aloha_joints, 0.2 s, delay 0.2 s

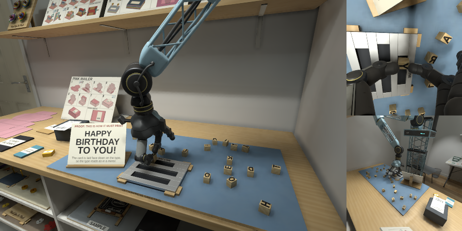R joints 34 81 37 125 48 -47 -62, 531 38 46, 19 -2 -98, 97 -15 19, 16, tips 0 -22 158, 30 113 166, 0 18 160, -30 113 166. Torso joints 805. Camera 16 -167 374, 92 22 -31, 23 -97 -3
[0.585, 1.408, 0.648, 2.179, 0.833, -0.812, -1.083, 0.11, 0.000, -0.022, 0.158, 0.030, 0.113, 0.166, 0.000, 0.018, 0.160, -0.030, 0.113, 0.166, 0.805]

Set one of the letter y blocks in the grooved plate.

[0.574, 1.410, 0.642, 2.163, 0.861, -0.788, -1.101, 0.08, 0.000, -0.021, 0.157, 0.030, 0.113, 0.166, 0.000, 0.015, 0.159, -0.030, 0.113, 0.166, 0.805]
